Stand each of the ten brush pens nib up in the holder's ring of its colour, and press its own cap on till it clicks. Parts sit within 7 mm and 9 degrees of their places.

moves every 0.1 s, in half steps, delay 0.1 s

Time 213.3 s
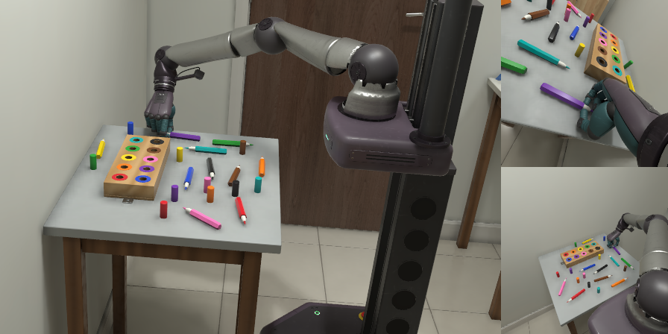C527 R456703695512599498482500402000t517535606i519556607m506543565r490541558l478541552e526620691

R500442476502512514500
R501422457506520525500m500501499r500501499l500501499
R505414439510530537500
R506418424511536545500
R505420414514540548500m500501499r499501499
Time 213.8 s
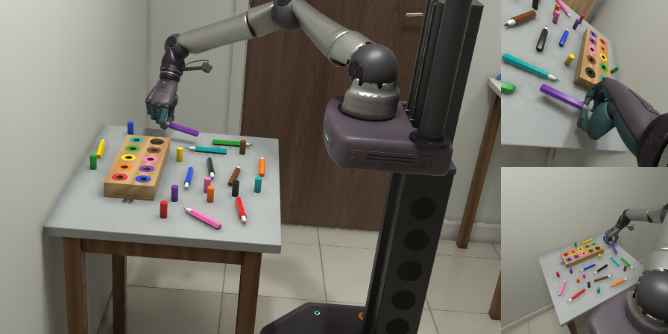C527 R455690687494600502468500405001t517535606i519556607m506544563r490542556l478542551e541600700

R503418402518544554500
R501412391525548559500
R504410380532550560500
R503410376536552559500
R501416378539550557500e447330338
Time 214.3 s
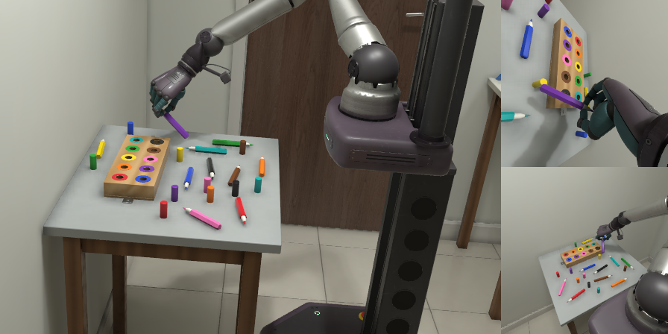C527 R453673667462588527439498420001t517535606i519556607m506545562r490543556l478542551e555572693

R501426389540548550500e417352306
R498432399544546546500e408392302
R497446405547544541500
R495464406550544537500
R493484404556546534500
